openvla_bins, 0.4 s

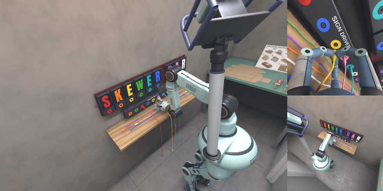R 125 63 1302, -60 -32 73, 60 -78 15, 6, tips 0 -12 132, 8 4 131, -11 6 132. Base. Camera 1661, -10 -82 -56

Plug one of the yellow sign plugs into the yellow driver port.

125 126 132 129 125 129 33 128 128 128 128 128 128 127 127 128 128 128 128
